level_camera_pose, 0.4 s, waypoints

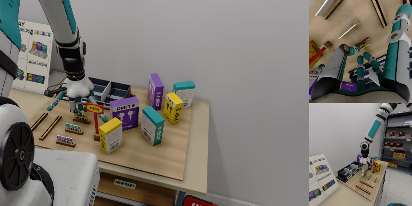R -227 567 631, 0 100 0, 21 0 98, 15, tips 0 -16 147, 106 -34 135, 9 12 147, -9 12 146, -111 -36 131. Base. Camera 637, 6 63 78, 100 -9 0
R443642408500600500521500598015t500500500i500500500m500500500r500500500l500500500 B500500500

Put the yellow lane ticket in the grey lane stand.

R443647408500600500521500598002t500507500i507498494m495494500r503496500l498500498
